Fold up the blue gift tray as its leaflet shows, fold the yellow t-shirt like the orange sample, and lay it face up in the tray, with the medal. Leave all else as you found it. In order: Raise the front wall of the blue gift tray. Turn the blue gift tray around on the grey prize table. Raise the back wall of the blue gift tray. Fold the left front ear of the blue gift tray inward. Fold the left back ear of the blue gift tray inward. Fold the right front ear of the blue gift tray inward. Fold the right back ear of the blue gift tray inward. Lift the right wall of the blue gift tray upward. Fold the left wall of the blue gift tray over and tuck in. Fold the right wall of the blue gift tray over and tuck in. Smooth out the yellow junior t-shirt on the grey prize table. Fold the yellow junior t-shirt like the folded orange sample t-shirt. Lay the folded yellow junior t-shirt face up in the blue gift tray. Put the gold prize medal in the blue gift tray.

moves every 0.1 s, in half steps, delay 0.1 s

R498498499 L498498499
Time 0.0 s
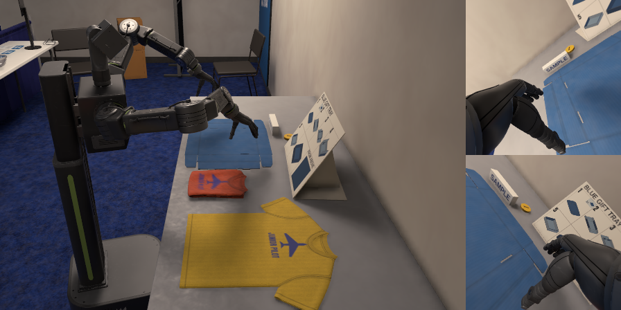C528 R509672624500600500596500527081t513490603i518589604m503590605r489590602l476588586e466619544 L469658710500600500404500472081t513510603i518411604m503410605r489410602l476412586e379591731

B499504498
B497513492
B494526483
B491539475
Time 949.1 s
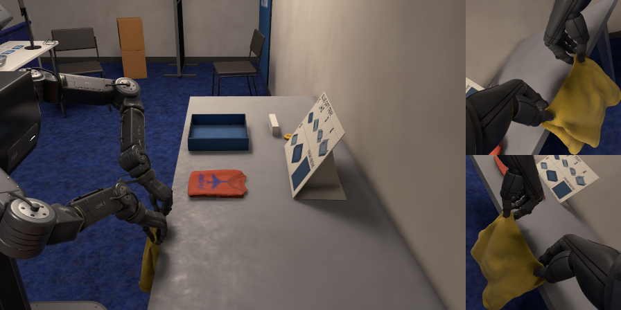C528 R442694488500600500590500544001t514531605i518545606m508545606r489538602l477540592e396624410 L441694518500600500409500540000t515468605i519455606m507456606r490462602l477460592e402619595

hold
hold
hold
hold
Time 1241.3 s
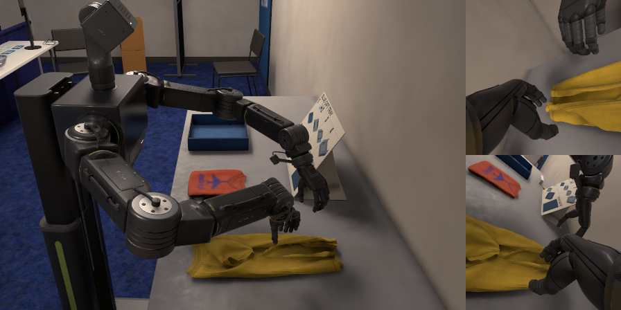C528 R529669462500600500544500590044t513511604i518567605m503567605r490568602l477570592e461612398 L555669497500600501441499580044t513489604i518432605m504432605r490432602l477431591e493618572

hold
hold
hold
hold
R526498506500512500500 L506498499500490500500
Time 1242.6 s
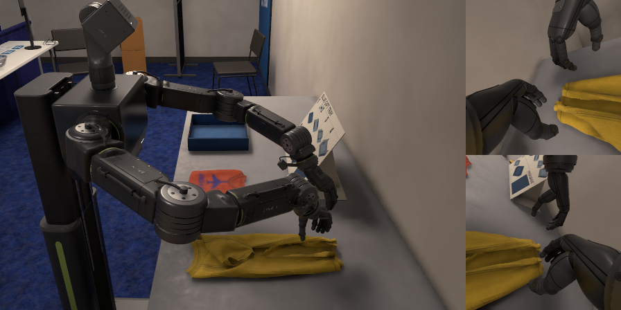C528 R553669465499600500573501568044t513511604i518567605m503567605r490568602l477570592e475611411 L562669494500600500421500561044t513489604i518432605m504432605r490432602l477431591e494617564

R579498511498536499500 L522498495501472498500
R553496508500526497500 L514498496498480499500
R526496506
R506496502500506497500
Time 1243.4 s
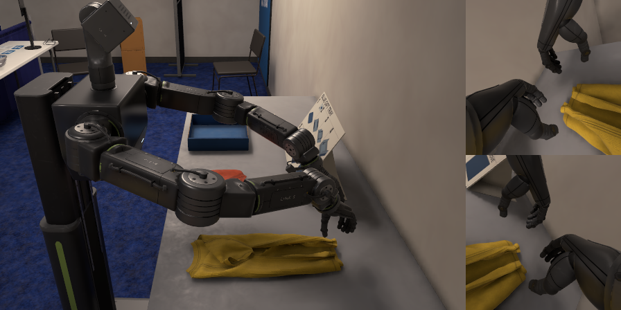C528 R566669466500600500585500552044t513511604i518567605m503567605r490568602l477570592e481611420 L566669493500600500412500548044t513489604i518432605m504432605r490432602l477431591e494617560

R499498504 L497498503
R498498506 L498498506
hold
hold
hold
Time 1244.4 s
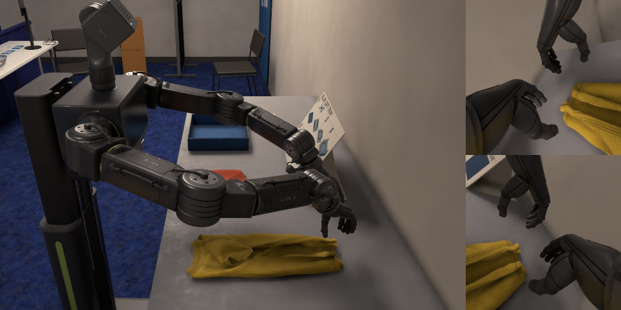C528 R566670467500600500585500552044t513511604i518567605m503567605r490568602l477570592e481612420 L565670494500600500412500548044t513489604i518432605m504432605r490432602l477431591e494617560

R496558502e503558505 L499558502500500500500e499556492
R497558500e503558505 L497558500e499558492
R497552500e503558505 L496552502e499556494
R497540503e502550504 L496540502e500550497
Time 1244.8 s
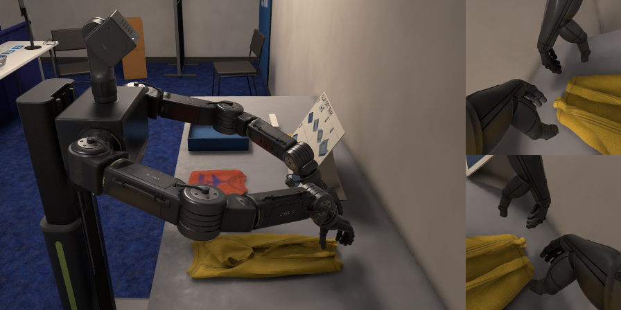C528 R566682467500600500585500552044t513511604i518567605m503567605r490568602l477570592e481623421 L566682494500600500412500548044t513489604i518432605m504432605r490432602l477431591e494628560

R497522503e502536504 L497522503e500536497
L497508503e500516497
hold
hold
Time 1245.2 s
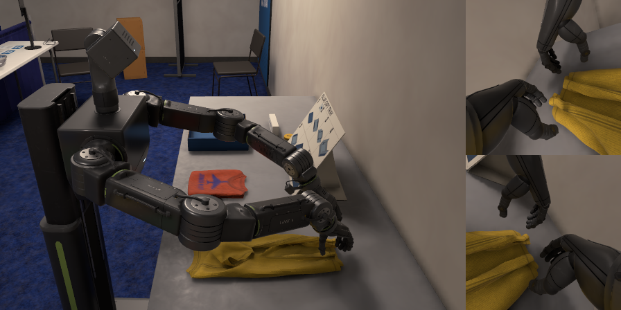C528 R566685467500600500585500552044t513511604i518567605m503567605r490568602l477570592e481627420 L566685494500600500412500548044t513489604i518432605m504432605r490432602l477431591e494632560

hold
hold
R506506502500498500500r500496500l500496500 L505506497500502500500m500501500r500503500l500503500
R514514502500496500500t501510499i500495500m500498500 L512512492500504500500t500490499i500505500m500502500
R520520501500494500500t500502500i500498500r500498500l500499500 L519516487500506500500t500498500i500502500
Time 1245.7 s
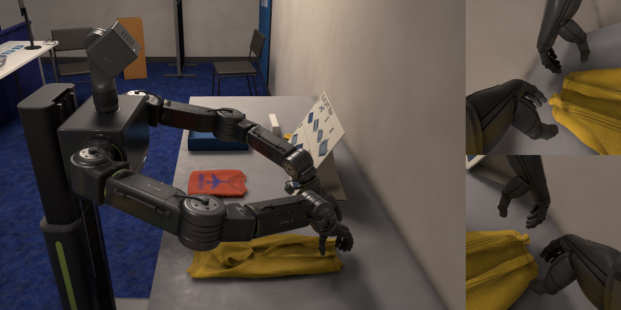C528 R567685467500600500585500552043t513511604i518567605m503567605r490567602l477568592e482628422 L566685493500600500413500548044t513489604i518433605m504433605r490434602l477432591e494633558

R519522503t500507500i500496500m500498500r500499500l500499500 L517520486t500493499i500504500m500502500
R512524502498496499500t501517496i500490498m500494499 L513524490501504498500t501482496i500510499m500506499
R506526502t500499500i500499500m500499500 L507526495t500502500i500501500m500502500
R500528503 L500528500
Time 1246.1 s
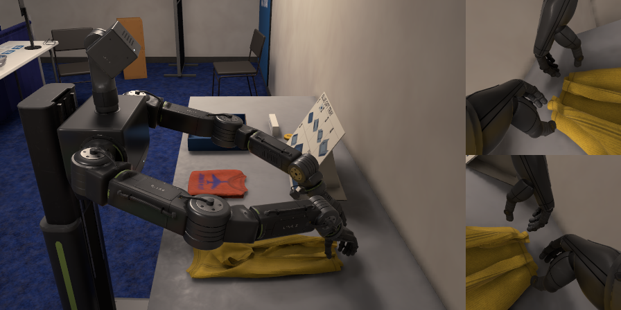C528 R570689467500600500584500555029t513521604i518561605m503564605r490565602l477567592e483631426 L570689491499600500414499551029t513479603i518438605m504436605r490435602l477433591e493634551

R499528502t499489502i500505501m500502501 L499530502
R497530500 L496532502
R499528502i500501500 L497530503i500499500
R499520502 L497520503
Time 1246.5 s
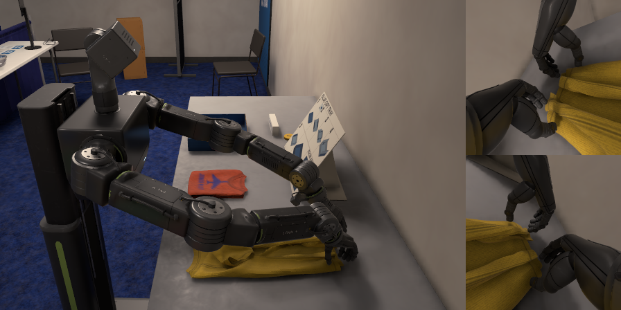C528 R571694467500600500583500555036t513515604i518563605m503564605r490565602l477566592e484634427 L570694491500600500414500551036t513485604i518437605m504436605r490435602l477433591e491637548

hold
R496502502 L495500503
hold
L495498503
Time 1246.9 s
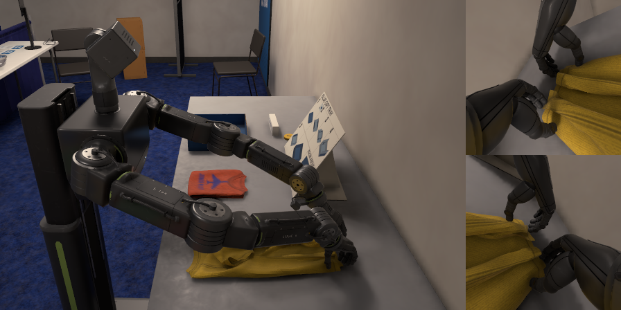C528 R571697467500600500583500555037t512514605i518564605m503564605r490565602l477566592e484636429 L571697491500600500414500551037t513486604i518436605m504436605r490435602l477433591e491638546

hold
hold
hold
R496502502 L495500503
R496504502 L495504503
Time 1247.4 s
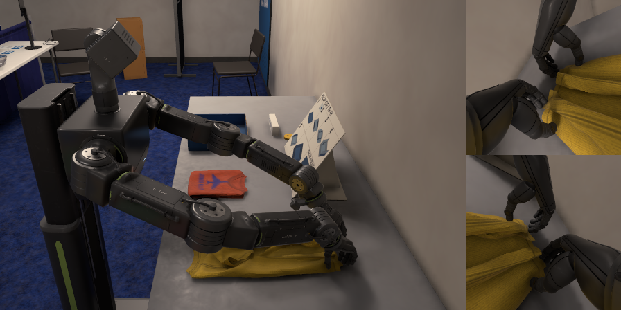C528 R571697467500600500584500555037t512514605i518564605m503564605r490565602l477566592e484636428 L571697491500600500414500551037t513486604i518436605m504436605r490435602l477433591e491638546

R496506502 L495506503
R496506502 L496506502
R497506500 L495504503
R499508502 L495504503
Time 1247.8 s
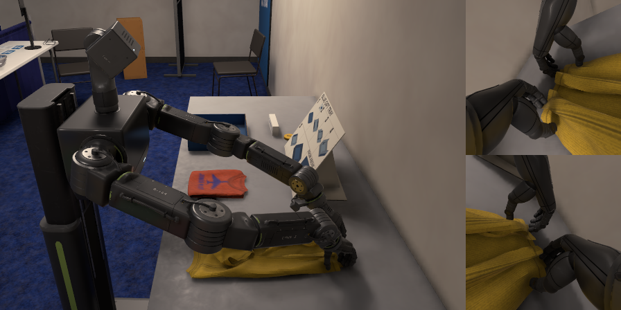C528 R571698467500600500584500555037t512514605i518564605m503564605r490565602l477566592e484636429 L571698491500600500414500551037t513486604i518436605m504436605r490435602l477433591e490639545

R499508502
L496504502t500500501
hold
Lt500501501
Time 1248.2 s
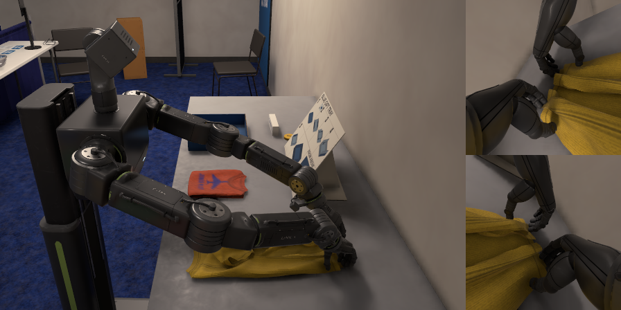C528 R571699467500600500584500555037t513514604i518564605m503564605r490565602l477566592e484637430 L570698491500600500414500551036t513485604i518436605m504436605r490435602l477433591e490639545

Li500500501
Ri500501500
Rt500501500 Lt500502500
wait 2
R497504500t500505500i500496500m500495500r500495500l500496500 Lt500496500i500507499m500504500r500505500l500506500
R497502500
Ri500496500m500495500r500495500l500496500 L497502503t500495500i500507499m500504500r500506500l500506500
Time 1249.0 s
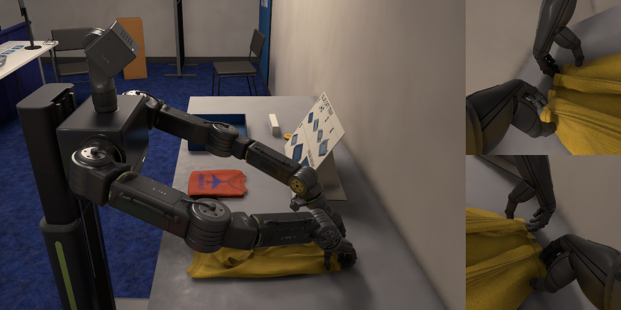C528 R571699467500600500584500555034t513515604i518562605m503562605r490562602l477564592e484637430 L570698491500600500414500551033t512484605i518439605m504438605r490438602l477437591e490639544

R499504502t500505500i500496500m500495500r500495500l500496500 Lt500495500i500505500m500504500r500506500l500505500
Ri500496500m500495500r500495500l500496500 L499504502t500495500m500504500r500506500l500505500
Rt500505500i500496500m500495500r500495500l500496500 Lt500495500i500504500m500504500r500506500l500505500
Rt500505500i500496500m500495500r500495500l500495500 Lt500494500i500505500m500504500r500506500l500505500
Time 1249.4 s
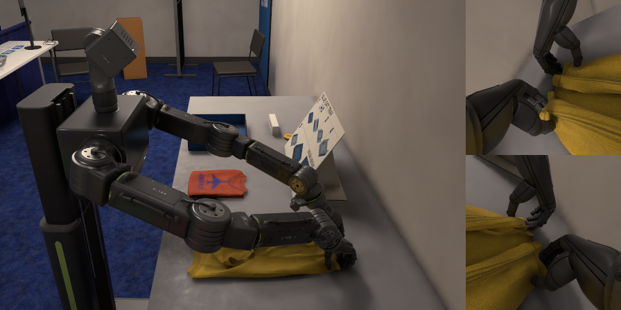C528 R571698467500600500584500555026t512519605i518558605m503556605r490556602l477559592e484637429 L570698491500600500414500551024t512481605i518445605m504443605r490445602l477443591e490639544

R499506502t500505500i500496500m500495500r500495500l500495500 L496504502t500494500i500505500m500504500r500506500l500505500
Rt500506500i500496500m500494500r500495500l500495500 Lt500494500i500505500m500505500r500506500l500505500
Rt500506500i500496500m500494500r500495500l500495500 Lt501493499i500506500m500505500r500506500l500505500
Rt500506499i500496500m500494499r500495500l500494500 Lt501492499i500506500m500505500r500506500l500505500
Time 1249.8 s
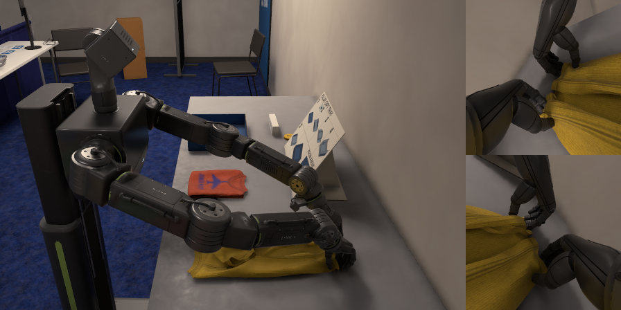C528 R571698467500600500584500555016t512523605i518553605m503550606r490550602l477553592e484637430 L570698491500600500414500551015t512477605i518450606m504448605r490452603l477449592e490639544

Rt500507499i500495500m500494499r500495500l500494500 L499506502t501492499i500507499m500505500r500506499l500505500
Ri500495500m500494500r500495500l500494500 Li500508499m500505500r500506499l500505500
Rt500505500i500495500m500495500r500495500l500494500 Lt500499500i500508499m500505500r500505500l500505500
Rt501505500i500494500m500494500r500495500l500494500 Li500504499m500506500l501505500
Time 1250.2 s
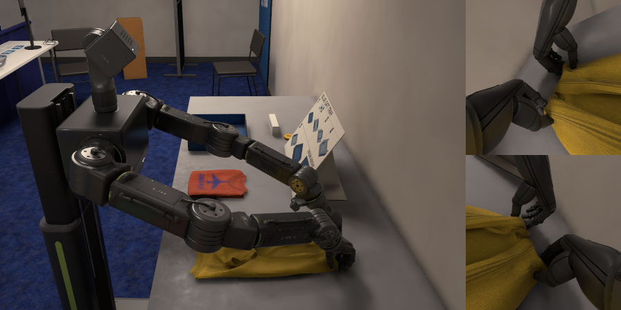C528 R571698467500600500584500555007t512527605i518549606m503543606r490544602l477546592e484637430 L570698491500600500414500551007t512473605i518454607m504453606r489460602l476456592e490639544

Ri500494500r500495500l500495500 Lm500506499
Rt501502499i500493499 Lm500507499
Ri500492498 Lt501488497i499508497m500504498l500501500
Rt501512497i499494498m501495498 L495504503t503473489i498515493m500507495
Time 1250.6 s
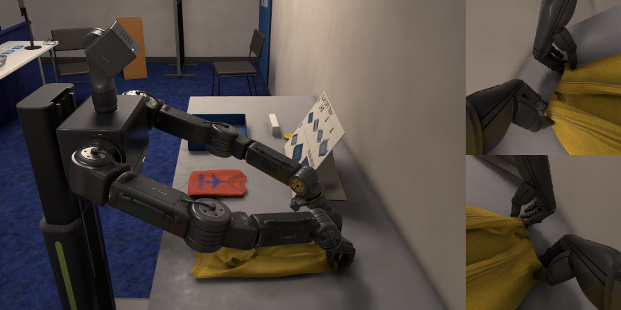C528 R571698467500600500584500555003t512526605i518544606m503540607r490538602l477540592e484637430 L571698491500600500414500551006t512475605i518457606m503457607r489462603l477460592e490639544

R496506502t503527490i498488494m501492495 Lt505461480i497522489m501511493
Rt505539480i497481490m501489493 Lt506459477i497523487m501511493
Rt506542476i496479489m502487492 L497504503t506461478
R497506500m502487492 Lm502512493
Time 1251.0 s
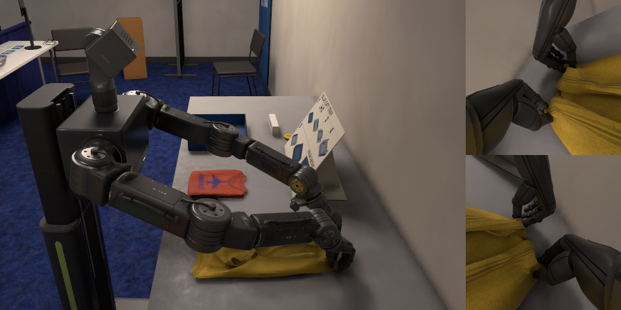C528 R571698467500600500584500555000t513528605i520542605m503540606r490538602l477540592e484637429 L570698491500600500414500551000t513471605i518458606m503457606r489462603l477460592e490639545

Rt506541476i496478488 Lt506462477
Lt506461477i496525486
hold
hold
R491494498 L492492504
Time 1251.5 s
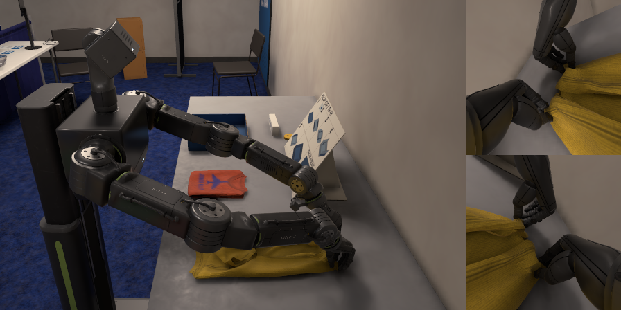C528 R571698467500600500583500555000t512529605i518543606m503540606r490538602l477540592e484637429 L570698491500600500414500551000t513470605i519457606m502459605r489462603l477460592e490639544

R486480498500502500500 L483480504m502512494
R481468497 L479468506500498500500
R477458499500502500500 L475462505
R473460498 L472460505497498500500m501512493
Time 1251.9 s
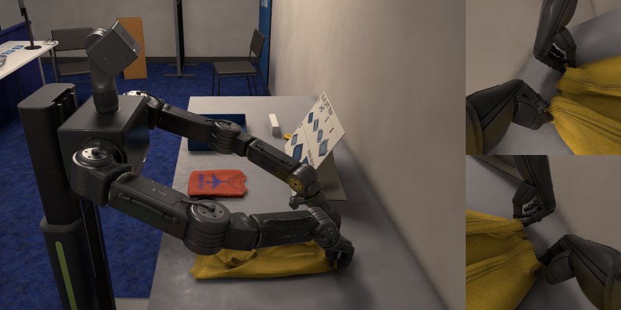C528 R570696467500600500584500554000t512529605i518543606m503541607r490538602l477540592e483635426 L569696491500600501414500551000t513470605i519457606m504459606r489462603l477460592e492638550

R473462498502504501500 L469466506499498502500
R468470497 L466472506499496502500
R466476497 L462478505
R460478495499502502500 L459480505
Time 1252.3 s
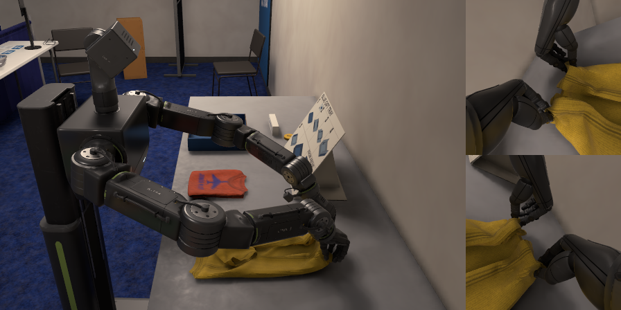C528 R565690466500600500585500553000t512529605i518543606m503541607r490538602l477540592e480631420 L564690491500600500413500549000t513470605i519457606m503459606r489462603l477460592e493636558

R459480497499504502500 L459480505500498500500
R457480498 L459480505500496500500
R459480497500504500500 L459480505
R460480495e482482472 L459480505e501486527
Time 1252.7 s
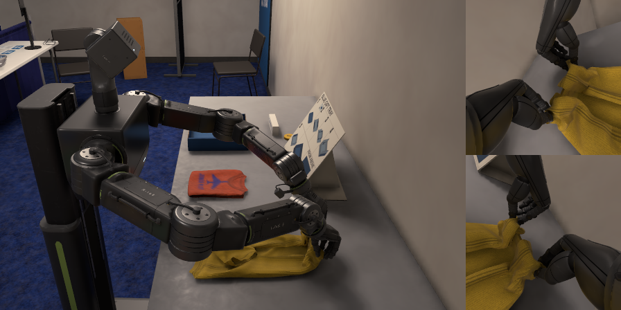C528 R559686465500600500586500551000t512530605i518543606m503541607r490538602l477540592e477628414 L558686492500600500412501548000t513470605i519457606m503459606r489462603l477460592e494634565

R460480495500504500500 L461480504499498502500
R459480497 L459480505499496502500
R461482496 L462482505
R473486498499502502500 L474488507502498501500
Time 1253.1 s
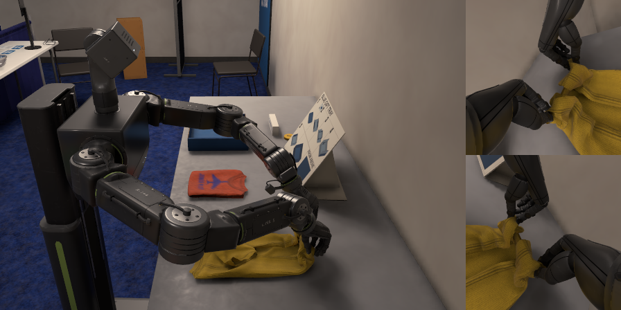C528 R552683465500600500587500549000t512530605i518543606m503541607r490538602l477540592e473625408 L551683492500600499411501546000t513470605i519457606m503460606r489462603l477460592e494632570

L486494504
hold
R498500499
hold
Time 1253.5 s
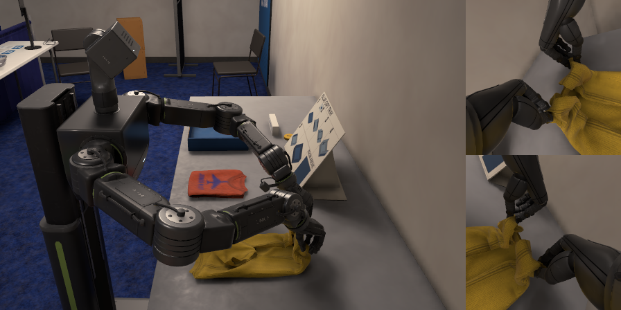C528 R549681464500600500587500549000t512530605i518543606m503541607r490538602l477540592e471624406 L548681492500600499411500545000t513470605i519457606m503460606r489462603l477460592e494631572

L497498503
R498490499e503490503 L497490503e500490497
R498474499e503474503 L497474503e500474497
R498454499e503456503 L499454504e500456497
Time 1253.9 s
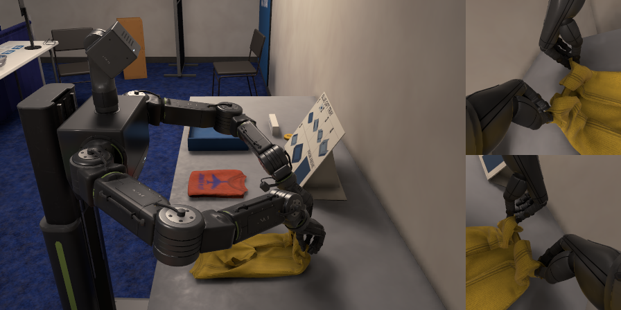C528 R549680464500600500587500549000t512532604i518544606m503540606r490538602l477540592e471622406 L548681492500600499411500545000t513470605i519457606m503460606r489462603l477460592e494630572

R497440500e502446501 L499440504e501446498
R497438500e502448501 L499438504e501446498
R497442500e502452501 L497444503e501450498
R500454500e503458503 L500454503e500458497
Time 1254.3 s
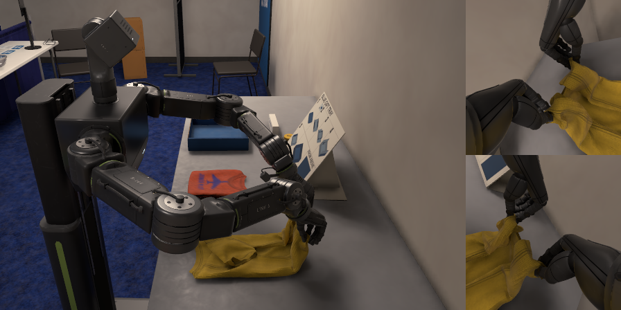C528 R549672464500600500587500549000t512532604i518544606m503540606r490538602l477540592e471615406 L548672492500600499411500545000t513470605i519457606m503460606r489462603l477460592e494623572

R500458500e503460503 L500458503e500460497
R498464499e503462503 L500462503e497462497
R498472499e502468504 L499472504e500468497
Re502484504
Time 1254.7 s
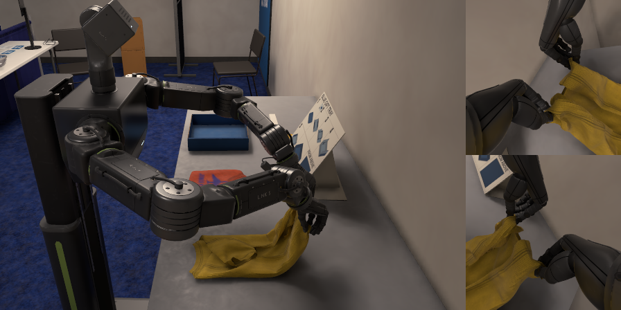C528 R549664464500600500587500549000t512532604i518544606m503540606r490538602l477540592e471606406 L548664492500600499411500545000t513470605i519457606m503459606r489462603l477460592e494613572

Re503494505 Le500494497
R499500502
hold
hold
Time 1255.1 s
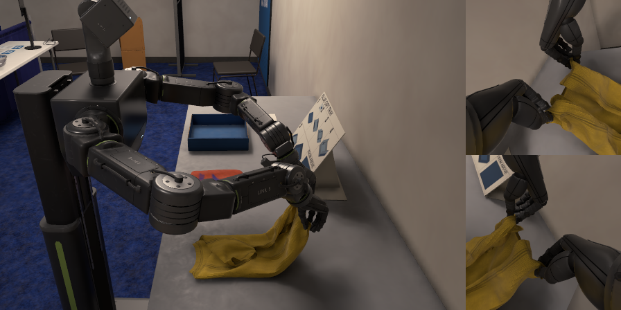C528 R549663464500600500587500549000t512532604i518544606m503540606r490538602l477540592e471605406 L548663492500600500411500545000t513470605i519457606m503459606r489462603l477460592e494612571

hold
hold
R488496498500498500500 L488496498
R478496498 L480494496500502500500
R472494500500496500500 L471492494
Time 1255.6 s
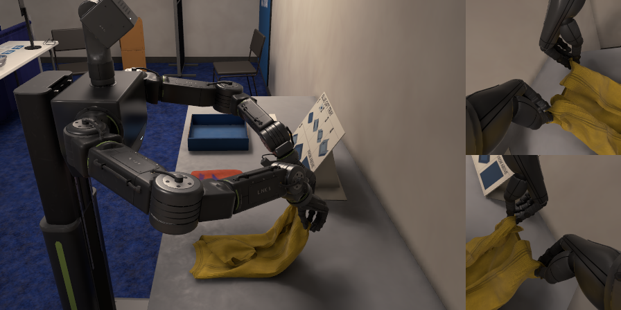C528 R548663464500600500587500549000t512532604i518544606m503540606r490538602l477540592e471605406 L548663492500600499411500545000t513470605i519457606m503459606r489462603l477460592e494612572

R470494501 L471492494501502498500
R479494501
R489496501500498500500 L490498500
hold
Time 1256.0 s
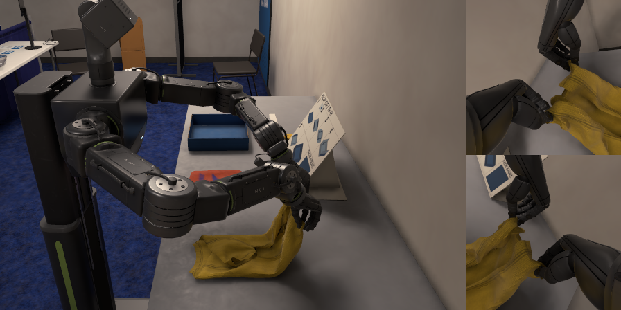C528 R544662464500600500586500550000t512532604i518544606m503540606r490538602l477540592e468605403 L543662491501600500411501546000t513470605i519457606m503459606r489462603l477460592e494612572

hold
hold
hold
B499500500
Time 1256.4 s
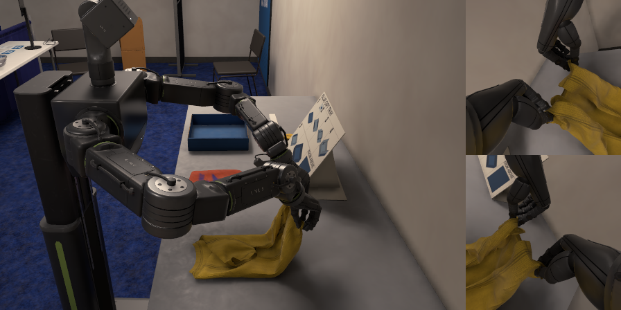C528 R544662464500600500586500551000t512532604i518544606m503540606r490538602l477540592e468605403 L543662491500600500411500546000t513470605i519457606m503459606r489462603l477460592e494612572

B491500500
B476500500
B461500501
B451500501
